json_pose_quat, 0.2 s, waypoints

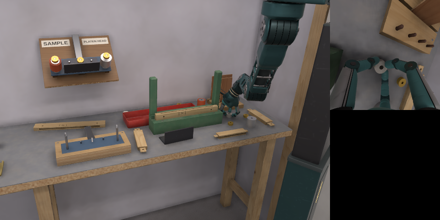R 405 -409 24, 17 -41 -90, -63 -74 22, 21, tips 0 -24 152, 7 4 146, -20 12 151. Base. Camera -251 1032 745, 56 -71 -42, -78 -63 2
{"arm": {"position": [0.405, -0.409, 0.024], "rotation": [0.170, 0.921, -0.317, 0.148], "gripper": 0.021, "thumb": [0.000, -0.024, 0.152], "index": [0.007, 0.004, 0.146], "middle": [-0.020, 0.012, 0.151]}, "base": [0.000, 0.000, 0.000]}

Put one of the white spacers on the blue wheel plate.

{"arm": {"position": [0.405, -0.409, 0.025], "gripper": 0.006, "thumb": [0.000, -0.014, 0.147], "index": [0.007, 0.004, 0.145], "middle": [-0.007, 0.005, 0.145]}}
